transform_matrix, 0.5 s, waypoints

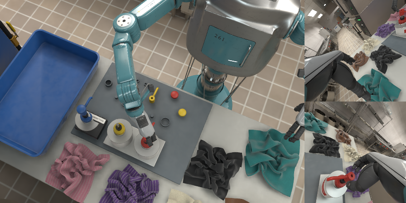R 610 -148 1142, 0 0 -100, 63 78 0, 42, tips 15 19 124, 24 75 125, 6 76 126. L 381 318 1243, 0 0 -100, -100 0 0, 96, tips 15 12 123, 21 -106 124, 4 -106 125. Base. Camera 868 -6 2198, -34 -16 -93, -43 90 0
right matrix: -0.776 0.630 0.002 0.610 0.630 0.776 -0.001 -0.148 -0.002 0.001 -1.000 1.142; gripper: 0.042; thumb: 0.015 0.019 0.124; index: 0.024 0.075 0.125; middle: 0.006 0.076 0.126
left matrix: 0.001 -1.000 -0.001 0.381 -1.000 -0.001 -0.001 0.318 0.001 0.001 -1.000 1.243; gripper: 0.096; thumb: 0.015 0.012 0.123; index: 0.021 -0.106 0.124; middle: 0.004 -0.106 0.125
base: 0.000 0.000 0.000

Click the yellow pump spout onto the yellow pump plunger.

right matrix: -0.776 0.631 -0.001 0.510 0.631 0.776 0.000 -0.185 0.000 -0.001 -1.000 1.140; thumb: 0.015 0.018 0.124
left matrix: 0.001 -1.000 0.000 0.381 -1.000 -0.001 0.000 0.318 0.000 0.000 -1.000 1.243
